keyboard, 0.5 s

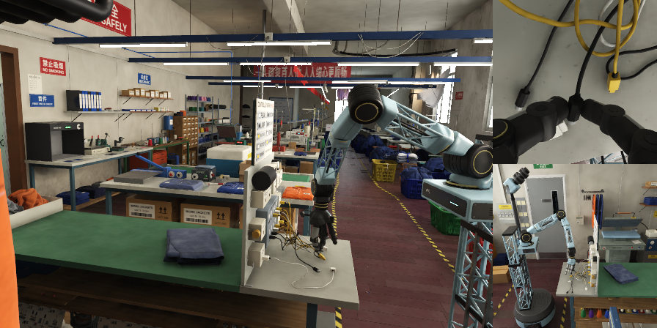R 355 617 1547, 1 100 -5, 62 4 79, 9, tips 0 -18 175, 30 96 176, 0 15 177, -30 108 170. Base. Camera 702, 0 15 99, 100 -3 0

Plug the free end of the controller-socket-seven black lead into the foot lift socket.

> a10 r56 s5 q26 l2 x9 middle 0 0 -1
